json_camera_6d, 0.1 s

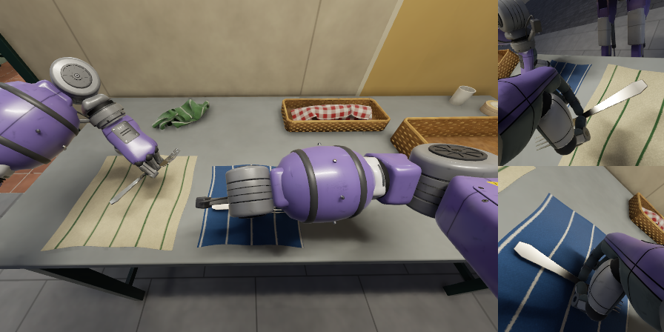R 8 110 498, 6 73 68, 10 -68 73, 0, tips 18 36 106, 20 53 107, 6 44 64, -10 42 58. L -246 17 473, 0 58 81, -82 -47 34, 0, tips 17 -36 106, 19 -53 108, 7 -45 64, -10 -42 58. Base. Head 0 49. Camera 460, 0 -66 -75
{"right": {"position": [0.008, 0.110, 0.498], "rotation": [-0.993, -0.021, 0.113, 0.097, -0.682, 0.725], "gripper": 0.000, "thumb": [0.018, 0.036, 0.106], "index": [0.020, 0.053, 0.107], "middle": [0.006, 0.044, 0.064], "ring": [-0.010, 0.042, 0.058]}, "left": {"position": [-0.246, 0.017, 0.473], "rotation": [-0.577, 0.664, -0.476, -0.817, -0.468, 0.337], "gripper": 0.000, "thumb": [0.017, -0.036, 0.106], "index": [0.019, -0.053, 0.108], "middle": [0.007, -0.045, 0.064], "ring": [-0.010, -0.042, 0.058]}, "base": [0.000, 0.000, 0.000], "head": [0.001, 0.850]}

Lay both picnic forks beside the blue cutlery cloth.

{"right": {"position": [0.007, 0.113, 0.502], "rotation": [-0.994, -0.021, 0.111, 0.096, -0.682, 0.725], "gripper": 0.000, "thumb": [0.017, 0.040, 0.103], "index": [0.020, 0.051, 0.106], "middle": [0.006, 0.044, 0.065], "ring": [-0.010, 0.042, 0.058]}, "left": {"position": [-0.246, 0.017, 0.473], "rotation": [-0.577, 0.664, -0.476, -0.817, -0.468, 0.337], "gripper": 0.000, "thumb": [0.018, -0.041, 0.104], "index": [0.019, -0.051, 0.107], "middle": [0.007, -0.044, 0.065], "ring": [-0.010, -0.042, 0.058]}, "base": [0.000, 0.000, 0.000], "head": [0.002, 0.849]}
